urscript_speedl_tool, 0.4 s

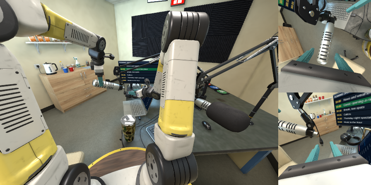R -55 356 688, -66 34 67, 71 0 70, 44. L -268 223 621, -22 88 43, 26 48 -84, 84. Camera 660, 0 47 89, 100 0 0

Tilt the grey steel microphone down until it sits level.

speedl(in_tool([0.000, 0.001, 0.000, 0.00, 0.00, 0.00]), a=5) # right
rq_move(154) # right
speedl(in_tool([-0.002, -0.002, 0.128, 0.00, 0.00, 0.00]), a=5) # left
rq_move(60) # left
